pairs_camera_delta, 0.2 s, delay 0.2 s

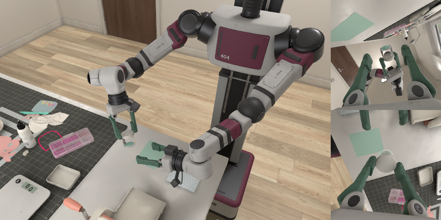R -142 78 916, 15 90 41, -81 35 -47, 47. L -61 153 889, -82 -10 56, -55 40 -73, 75. Camera 1563, 0 -74 -67

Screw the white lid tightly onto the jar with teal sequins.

R: position x=-71 y=-44 z=+54 rotation rx=+4.2 ry=-1.5 rz=+1.6 grip=-11 | L: position x=+0 y=+0 z=+0
